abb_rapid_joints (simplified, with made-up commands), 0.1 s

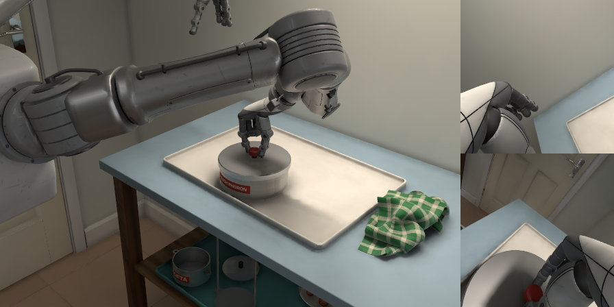R joints 98 73 -122 95 -26 45 92, 574 -250 97, -2 -2 -100, 4 100 -2, 11, tips 15 31 134, 16 68 135, 7 48 68, -11 47 60. L joints 106 36 -66 76 -106 89 -118, 668 -36 344, 0 0 -100, -100 0 0, 104, tips 9 10 133, 25 -112 135, 6 -113 135, -11 -113 131. Torso joints 632. Base. Camera -308 -891 669, 68 55 -47, 63 -78 1
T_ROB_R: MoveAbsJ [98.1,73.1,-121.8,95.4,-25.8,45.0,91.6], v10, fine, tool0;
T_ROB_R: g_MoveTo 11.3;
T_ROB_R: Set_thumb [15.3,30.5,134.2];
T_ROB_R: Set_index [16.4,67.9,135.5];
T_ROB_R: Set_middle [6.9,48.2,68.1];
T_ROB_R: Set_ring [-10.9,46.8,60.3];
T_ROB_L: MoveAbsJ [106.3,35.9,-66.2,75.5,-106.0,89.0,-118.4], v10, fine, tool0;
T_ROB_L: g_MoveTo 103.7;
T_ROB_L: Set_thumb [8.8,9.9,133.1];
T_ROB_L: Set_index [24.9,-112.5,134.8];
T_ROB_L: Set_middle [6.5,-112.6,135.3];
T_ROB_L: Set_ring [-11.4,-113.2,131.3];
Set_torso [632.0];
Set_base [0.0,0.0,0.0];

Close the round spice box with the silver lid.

T_ROB_R: MoveAbsJ [96.3,73.7,-120.7,95.5,-24.6,44.5,89.8], v80, fine, tool0;
T_ROB_R: g_MoveTo 0.0;
T_ROB_R: Set_thumb [17.2,48.2,129.2];
T_ROB_R: Set_index [19.1,50.9,129.6];
T_ROB_R: Set_middle [6.8,47.7,68.5];
T_ROB_R: Set_ring [-10.9,46.5,60.2];
Set_base [-0.1,0.1,0.0];
